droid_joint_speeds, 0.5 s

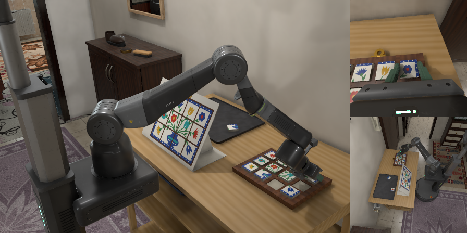R joints 36 72 58 68 26 86, 688 -398 42, 71 -1 -70, 0 -100 1, 49. Torso joints 517. Base. Camera -317 -1002 854, 49 75 -45, 82 -57 -6

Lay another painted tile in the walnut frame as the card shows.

[0.00, -0.01, 0.01, 0.00, 0.00, 0.00, 0.42, 0.000, 0.000, 0.000, 0.000]
